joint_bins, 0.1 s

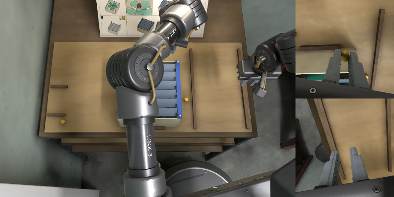R joints 136 18 -121 126 -53 27 -151, 412 -142 196, 0 0 -100, 25 97 0, 19. L joints 113 -3 -120 66 -71 33 -51, 610 53 146, 1 -1 -100, -49 -87 0, 14. Torso joints 724. Base. Camera 168 260 1045, 30 -9 -95, -25 -97 1

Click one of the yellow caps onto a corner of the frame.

128 128 128 128 128 128 128 44 136 130 128 142 133 131 141 0 128 128 128 128
